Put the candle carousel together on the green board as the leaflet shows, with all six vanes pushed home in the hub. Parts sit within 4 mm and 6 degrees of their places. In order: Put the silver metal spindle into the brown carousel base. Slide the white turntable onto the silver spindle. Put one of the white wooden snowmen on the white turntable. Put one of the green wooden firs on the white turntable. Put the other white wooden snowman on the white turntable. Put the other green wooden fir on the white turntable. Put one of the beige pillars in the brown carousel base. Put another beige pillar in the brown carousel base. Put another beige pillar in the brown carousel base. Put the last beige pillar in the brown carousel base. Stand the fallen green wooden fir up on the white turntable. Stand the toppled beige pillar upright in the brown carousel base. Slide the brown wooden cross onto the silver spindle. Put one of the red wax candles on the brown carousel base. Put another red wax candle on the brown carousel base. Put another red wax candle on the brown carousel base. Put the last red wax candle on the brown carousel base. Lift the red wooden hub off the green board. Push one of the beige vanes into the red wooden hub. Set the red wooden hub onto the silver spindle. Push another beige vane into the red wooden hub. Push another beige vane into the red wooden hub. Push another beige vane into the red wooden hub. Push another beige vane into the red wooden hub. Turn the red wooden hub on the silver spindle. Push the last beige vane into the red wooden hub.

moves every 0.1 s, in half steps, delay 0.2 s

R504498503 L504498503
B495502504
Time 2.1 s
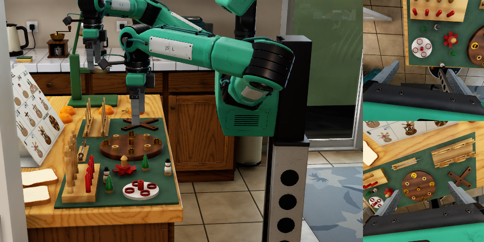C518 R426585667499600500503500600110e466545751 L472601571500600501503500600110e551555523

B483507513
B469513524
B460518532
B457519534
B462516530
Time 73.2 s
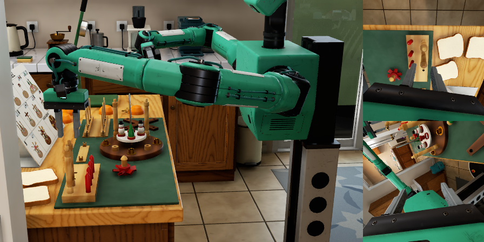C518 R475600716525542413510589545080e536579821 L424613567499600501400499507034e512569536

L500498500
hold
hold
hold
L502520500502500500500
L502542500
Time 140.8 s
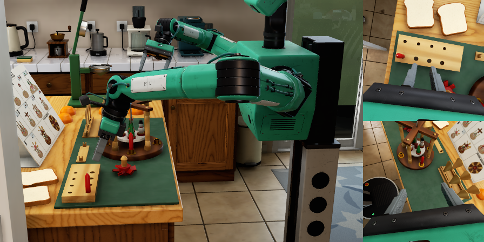C518 R472602717472576441404475513080e538587823 L441632571458591497490498600029e534563521

L506500456499498512500
L503498486498500504500
hold
L502498502500500500500
hold
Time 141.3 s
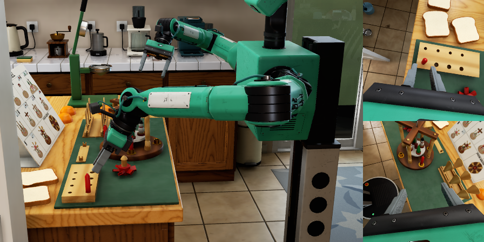C518 R472602717472576442404475513080e538587823 L443633557447584496490499600029e550573511

L492512499
L480528500
L474540501
L474540499
L482532498500500502500e473502511
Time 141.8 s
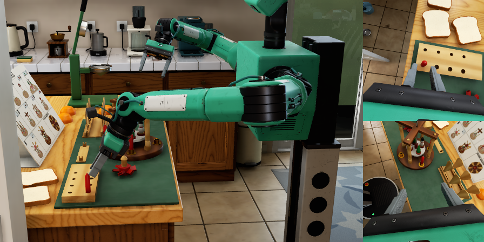C518 R472602717472576442404475513080e538587823 L440637557447585496490499599029e548574511

L490518499500500502470
L498508500
hold
hold
L500498500
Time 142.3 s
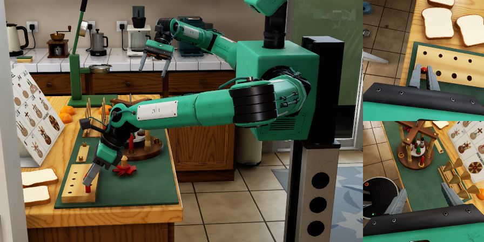C518 R472602717472576442404475513080e538587823 L436643557446584495490499599013e543574513

L500480500
L502454500
L514446521
L531458551
L548472581e491478509
L560478600e483474514
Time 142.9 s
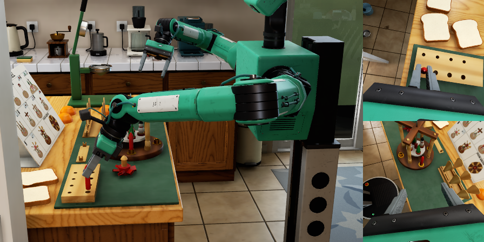C518 R472602717472576442404475513080e538587823 L436636559446584496490499599012e544573513

L566478609e474470520
L567476611502500500500e467468525
L569476611
L569478611
L569478611e443458551
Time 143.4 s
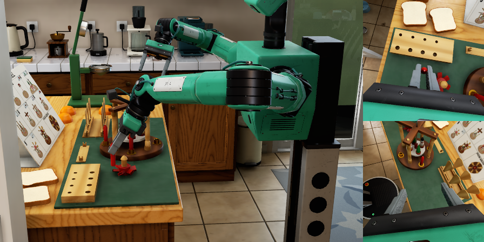C518 R472602717472576442404475513080e538587823 L452630585446584495490499599012e539566517

L569478611e438450562
L569478611e433450572
L568478609e431450584
L561484613e426452601
L555494620e422458619
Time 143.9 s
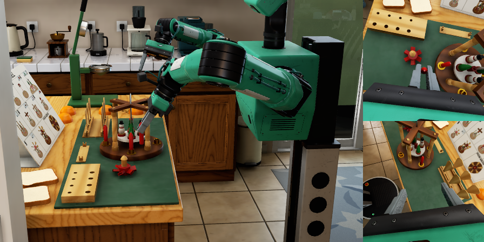C518 R472602717472576442404475513080e538587823 L471624615446584495490499599012e524554532

L530514620e419478629
L503536615e421502631
L489548589e435520606
L491548555
L496532524
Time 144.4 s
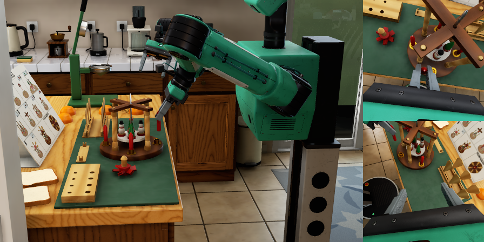C518 R472602717472576441404475513080e538587823 L481626647446584494489500599012e503545565

L499512506
hold
hold
hold
L502502498
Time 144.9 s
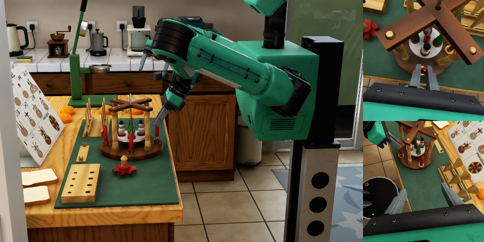C518 R472602717472576442404475513080e537587822 L479633655446584495490499599012e497549574

L502508496
L502510496
L500510498
L500510498
L502510498
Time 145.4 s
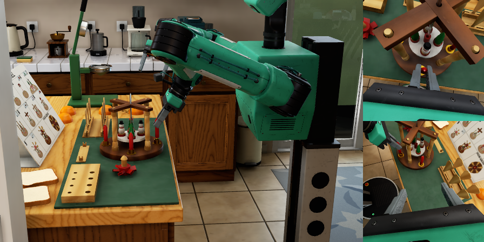C518 R472602717472576441404475513080e538587823 L479635655447584495490499599012e496550574

L504510498
L504510498
L504510498
L502510498
L504508498
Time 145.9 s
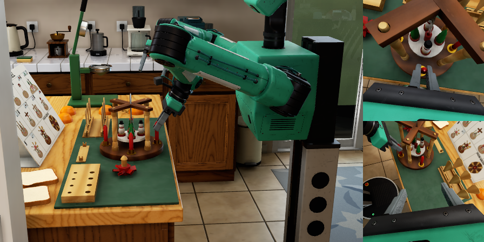C518 R472602717472576441404475513080e537587823 L479638655446584495490499599012e495552575

L504504498
hold
L504500498500500500500
hold
L502500498500500500513
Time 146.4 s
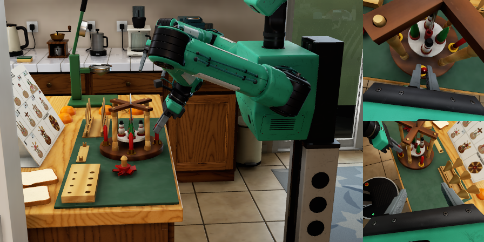C518 R472602717472576441404475513080e538587823 L479640655446584495490499599012e494554576

hold
hold
L502498498
L506488499
L520454500e516466498
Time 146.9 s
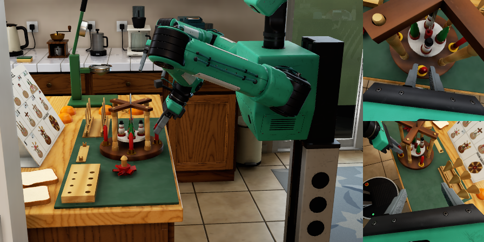C518 R472602717472576441404475513080e538587823 L479640655446584495490500599025e494554576

L533428495500500498514e530450485
L527440470501502490500e535470449
L512468439502502482500e539498411
L495492405503504472500e550524378
L485506386501504466500
